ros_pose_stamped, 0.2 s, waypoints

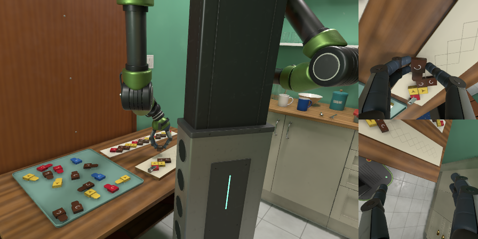R 203 -179 244, 56 0 -83, 72 -49 48, 126, tips 0 -75 146, 12 74 147, -12 74 147. L 394 62 66, 1 0 -100, -39 -92 -1, 28, tips 0 23 146, 12 -22 147, -12 -22 147. Base. Camera -675 320 570, 90 -30 -31, -30 -95 5
right_pose: {position: {x: 0.2025, y: -0.1787, z: 0.2437}, orientation: {x: 0.826, y: 0.481, z: 0.253, w: 0.145}}
right_gripper: {position: 0.1261}
right_thumb: {thumb_x: 0.0000, thumb_y: -0.0749, thumb_z: 0.1456}
right_index: {index_x: 0.0115, index_y: 0.0737, index_z: 0.1467}
right_middle: {middle_x: -0.0115, middle_y: 0.0737, middle_z: 0.1467}
left_pose: {position: {x: 0.3937, y: 0.0616, z: 0.0656}, orientation: {x: -0.980, y: 0.199, z: -0.004, w: 0.002}}
left_gripper: {position: 0.0283}
left_thumb: {thumb_x: 0.0000, thumb_y: 0.0232, thumb_z: 0.1456}
left_index: {index_x: 0.0115, index_y: -0.0222, index_z: 0.1466}
left_middle: {middle_x: -0.0115, middle_y: -0.0221, middle_z: 0.1467}
base: {forward: 0.0000, left: 0.0000, turn_left: 0.000}

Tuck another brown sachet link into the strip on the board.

right_pose: {position: {x: 0.2024, y: -0.1785, z: 0.2437}, orientation: {x: 0.826, y: 0.481, z: 0.253, w: 0.145}}
right_index: {index_x: 0.0115, index_y: 0.0736, index_z: 0.1468}
right_middle: {middle_x: -0.0115, middle_y: 0.0736, middle_z: 0.1468}
left_pose: {position: {x: 0.3881, y: 0.0376, z: 0.0533}, orientation: {x: -0.996, y: 0.086, z: -0.002, w: -0.001}}
left_gripper: {position: 0.0134}
left_thumb: {thumb_x: 0.0000, thumb_y: 0.0181, thumb_z: 0.1444}
left_index: {index_x: 0.0115, index_y: -0.0178, index_z: 0.1456}
left_middle: {middle_x: -0.0115, middle_y: -0.0177, middle_z: 0.1457}
base: {forward: -0.0002, left: -0.0002, turn_left: 0.000}
